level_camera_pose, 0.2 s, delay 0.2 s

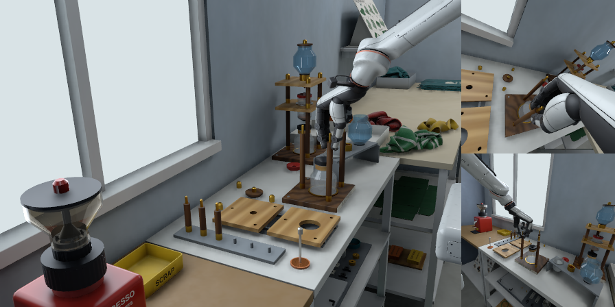R 280 385 1232, -1 100 0, -40 0 92, 5, tips 20 53 176, 34 82 179, 8 77 177, -14 60 80, -31 60 72. Base. Camera 593, -1 31 95, 100 5 0
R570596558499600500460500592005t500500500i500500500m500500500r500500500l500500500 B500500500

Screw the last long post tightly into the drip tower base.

R569596558500600500522500598000t505516495i497487496m500495497l501500500
